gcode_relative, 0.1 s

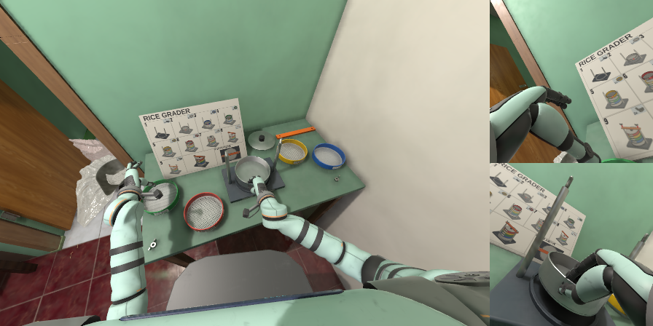R 434 -65 78, 49 30 -82, 87 -11 48, 0, tips 15 32 104, 18 43 105, 5 40 104. L 471 329 156, 64 -3 -76, -68 -47 -56, 81, tips 13 10 103, 18 -89 104, 3 -90 105. Base. Head -5 49. Camera 93 -7 671, 61 -6 -79, -9 -100 0

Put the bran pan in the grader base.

T1 G91 G1 X-0.4 Y-0.6 Z0.6 A-0.3 B1.5 C0.0 S0.0
